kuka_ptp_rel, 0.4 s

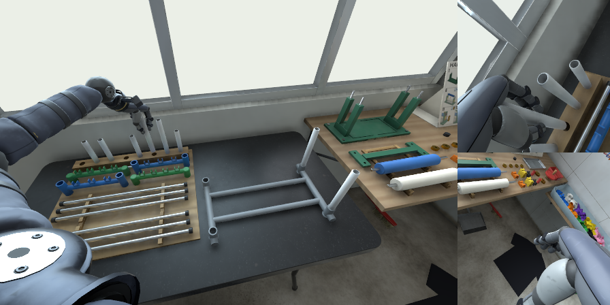R joints 98 97 -67 130 -103 96 -123, 381 -439 343, 0 0 -100, 88 -48 0, 96, tips 15 -12 123, 21 106 124, 4 106 125, -13 107 122, -28 104 102. L joints 53 81 -51 78 82 -57 3, 534 596 175, -5 1 -100, -99 -13 5, 13, tips 15 -31 124, 24 -59 125, 6 -61 125, -10 -40 59, -21 -40 54. Torso joints 641. Base. Head 26 43. Camera 125 36 618, 66 32 -68, 43 -90 0

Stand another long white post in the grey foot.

L: PTP_REL {A1 7.71, A2 2.54, A3 5.80, A4 8.25, A5 -1.56, A6 -14.60, A7 5.26}
L: GRIP(0.0)
L: SET_ring({ring_x -0.9, ring_y -0.9, ring_z -1.4})
L: SET_little({little_x -0.4, little_y -1.0, little_z -0.8})
